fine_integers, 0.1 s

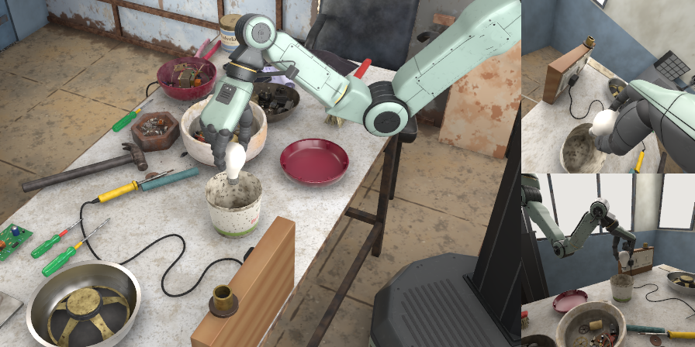R 692 -66 233, 0 0 -100, 79 62 1, 33, tips 20 20 149, 19 91 150, 8 54 76, -13 51 67. Camera 922 969 1104, -20 -73 -66, -96 29 -2
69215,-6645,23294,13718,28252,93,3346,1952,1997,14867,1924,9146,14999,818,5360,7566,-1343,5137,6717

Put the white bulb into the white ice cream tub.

68511,-8682,22037,14070,28072,33,1814,2029,3951,14553,2178,7223,14656,818,5362,7557,-1340,5098,6737
